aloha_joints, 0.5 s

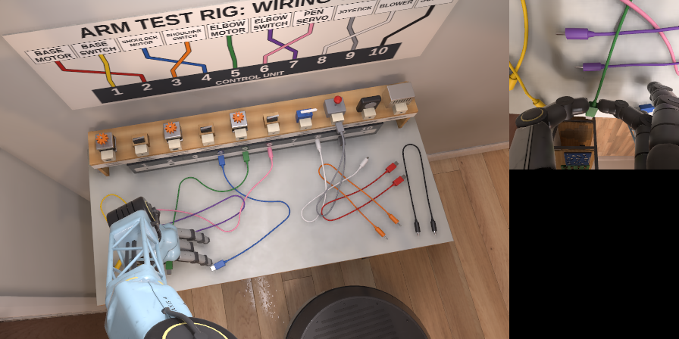R joints -64 74 -28 82 49 49 105, 518 521 32, -21 -4 -98, -3 -100 5, 12, tips 0 -20 157, 30 99 174, 0 15 159, -30 96 176. Torso joints 765. Base. Camera 362 338 1157, 28 -8 -96, -27 -96 0
[-1.118, 1.293, -0.486, 1.427, 0.860, 0.854, 1.836, 0.08, 0.000, -0.020, 0.157, 0.030, 0.099, 0.174, 0.000, 0.015, 0.159, -0.030, 0.096, 0.176, 0.765, 0.000, 0.000, 0.000]

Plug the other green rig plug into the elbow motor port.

[-1.128, 1.197, -0.462, 1.523, 0.706, 0.828, 1.531, 0.00, 0.000, -0.012, 0.153, 0.030, 0.095, 0.177, 0.000, 0.005, 0.155, -0.030, 0.094, 0.176, 0.765, 0.000, 0.000, 0.000]
